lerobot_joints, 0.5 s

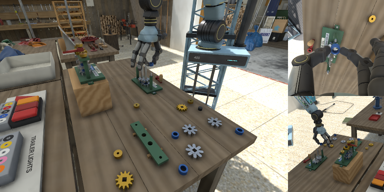R joints 31 11 -6 127 2 42 -8, 447 -283 183, 1 1 -100, 86 -51 0, 21, tips 0 -25 175, 30 95 176, 0 19 177, -30 94 176. Torso joints 451. Base. Camera 1179 -36 436, -79 -31 -52, -36 93 -2
{"j1.pos": 31.4, "j2.pos": 11.0, "j3.pos": -5.5, "j4.pos": 126.8, "j5.pos": 2.3, "j6.pos": 42.1, "j7.pos": -7.9, "grip.pos": 14, "thumb_x.pos": 0.0, "thumb_y.pos": -25.3, "thumb_z.pos": 175.2, "index_x.pos": 30.3, "index_y.pos": 95.0, "index_z.pos": 175.8, "middle_x.pos": 0.0, "middle_y.pos": 19.0, "middle_z.pos": 177.4, "ring_x.pos": -30.3, "ring_y.pos": 94.5, "ring_z.pos": 175.8, "t1.pos": 450.5, "forward.pos": 0.0, "left.pos": 0.0, "turn_left.pos": 0.0}

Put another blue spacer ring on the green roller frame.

{"j1.pos": 38.6, "j2.pos": 11.5, "j3.pos": -10.8, "j4.pos": 126.5, "j5.pos": 3.1, "j6.pos": 41.9, "j7.pos": -13.7, "grip.pos": 4, "thumb_x.pos": 0.0, "thumb_y.pos": -11.4, "thumb_z.pos": 170.4, "index_x.pos": 30.3, "index_y.pos": 94.6, "index_z.pos": 175.9, "middle_x.pos": 0.0, "middle_y.pos": -1.0, "middle_z.pos": 169.1, "ring_x.pos": -30.3, "ring_y.pos": 94.9, "ring_z.pos": 175.5, "t1.pos": 450.5, "forward.pos": -0.2, "left.pos": 0.0, "turn_left.pos": 0.0}
